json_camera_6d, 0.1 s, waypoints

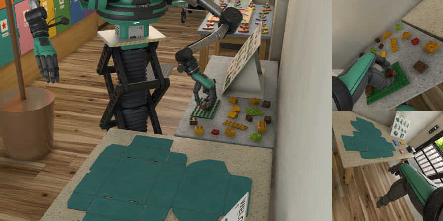R -422 -137 1643, -2 90 44, 44 40 -81, 96, tips 15 -12 123, 21 106 124, 4 106 125, -13 107 122, -28 104 102. L 160 -30 1876, -4 92 40, -95 -16 26, 23, tips 15 -25 124, 24 -64 125, 7 -63 126, -10 -43 56, -22 -42 51. Base. Camera 843, 2 -90 -44
{"right": {"position": [-0.422, -0.137, 1.643], "rotation": [0.899, -0.179, 0.400, 0.438, 0.400, -0.805], "gripper": 0.096, "thumb": [0.015, -0.012, 0.123], "index": [0.021, 0.106, 0.124], "middle": [0.004, 0.106, 0.125], "ring": [-0.013, 0.107, 0.122], "little": [-0.028, 0.104, 0.102]}, "left": {"position": [0.160, -0.030, 1.876], "rotation": [-0.301, 0.369, -0.879, -0.953, -0.158, 0.260], "gripper": 0.023, "thumb": [0.015, -0.025, 0.124], "index": [0.024, -0.064, 0.125], "middle": [0.007, -0.063, 0.126], "ring": [-0.010, -0.043, 0.056], "little": [-0.022, -0.042, 0.051]}, "base": [0.000, 0.000, 0.000]}

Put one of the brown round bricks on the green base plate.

{"right": {"position": [-0.422, -0.137, 1.643], "rotation": [0.899, -0.179, 0.400, 0.438, 0.400, -0.805], "gripper": 0.096, "thumb": [0.015, -0.012, 0.123], "index": [0.021, 0.106, 0.124], "middle": [0.004, 0.106, 0.125], "ring": [-0.013, 0.107, 0.122], "little": [-0.028, 0.104, 0.102]}, "left": {"position": [0.160, -0.018, 1.879], "rotation": [-0.278, 0.406, -0.870, -0.960, -0.137, 0.243], "gripper": 0.009, "thumb": [0.018, -0.055, 0.113], "index": [0.022, -0.049, 0.120], "middle": [0.006, -0.048, 0.119], "ring": [-0.010, -0.043, 0.056], "little": [-0.021, -0.040, 0.052]}, "base": [0.000, 0.000, -0.001]}
